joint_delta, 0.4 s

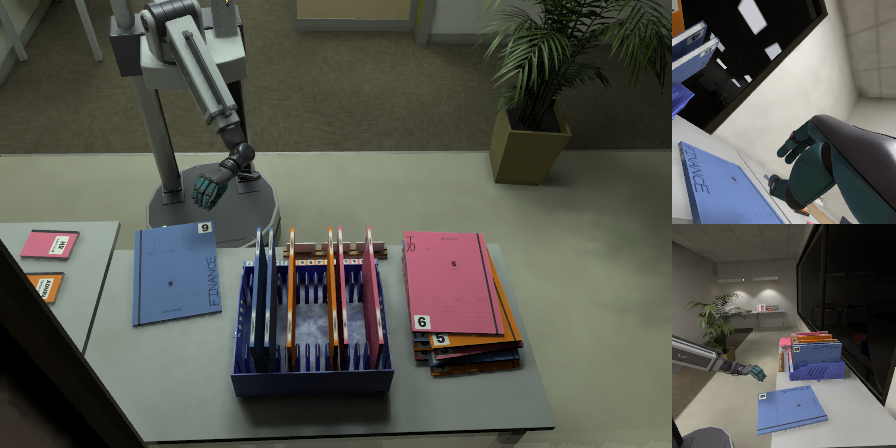R joints -23 51 21 69 71 -46, 591 21 127, 64 -52 -56, 43 -35 83, 26, tips 15 27 121, 21 68 123, 4 68 123, -13 68 120, -27 70 108. Torso joints 713. Base. Camera 1761 111 1359, -63 17 -76, 23 97 3

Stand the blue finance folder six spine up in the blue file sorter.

R501500501500499499501t500500500i500500500m500500500r500500500l499500500 B439483499
